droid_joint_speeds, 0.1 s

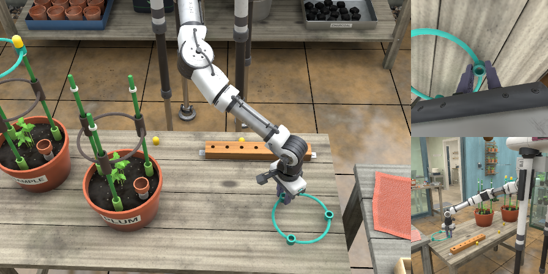R joints -10 70 -104 54 81 -67 -66, 722 383 37, 1 0 -100, -72 -69 0, 24. Torso joints 674. Base. Camera 1510 331 1218, -63 -15 -76, -20 98 -3

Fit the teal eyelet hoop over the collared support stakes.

[0.30, 0.30, 0.05, 0.47, 0.12, -0.26, 0.41, 0.87, -0.008, 0.000, 0.000, 0.00]
